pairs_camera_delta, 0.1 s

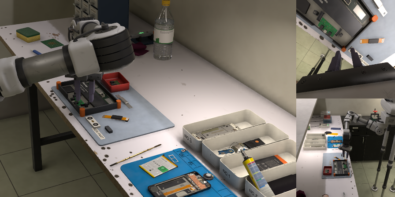R -196 -5 1532, -5 88 46, 99 8 -6, 30. Camera 1596, 5 -88 -47

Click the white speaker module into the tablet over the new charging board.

position x=+15 y=+14 z=-21 rotation rx=+1.0 ry=-18.5 rz=-9.9
